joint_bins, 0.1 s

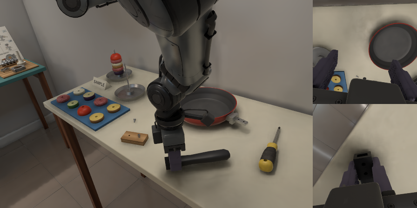R joints 16 56 -73 100 -41 -40 -43, 236 -297 31, 0 0 -100, 49 87 0, 28. L joints 29 -13 -29 73 15 -105 17, 534 -14 262, 0 0 -100, 0 -100 0, 94. Torso joints 693. Base. Camera -15 -672 475, 43 74 -51, 82 -56 -12

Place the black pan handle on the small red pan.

133 127 136 126 115 130 147 0 128 128 128 128 128 128 128 255 128 128 128 128
